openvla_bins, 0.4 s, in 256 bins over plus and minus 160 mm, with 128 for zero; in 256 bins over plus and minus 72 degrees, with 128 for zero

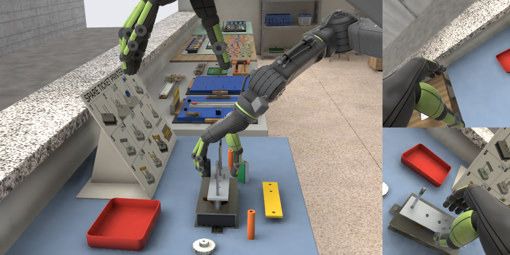R 63 98 984, 2 97 25, -99 -1 11, 53, tips 15 13 124, 21 81 125, 4 81 125, -12 81 122, -27 84 109. L -16 -85 557, 3 94 33, 100 -1 -6, 96, tips 15 12 123, 21 -106 124, 4 -106 125, -13 -107 122, -28 -104 102. Base. Camera 513, -3 -94 -33

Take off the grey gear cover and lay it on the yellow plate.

128 140 132 128 128 128 142 128 128 128 128 128 128 128 128 128 128 128 128 128 128 128 128 128 128 128 128 128 255 128 128 128 128 128 128 128 128 128 128 128 128 128 128 128 128 128 128
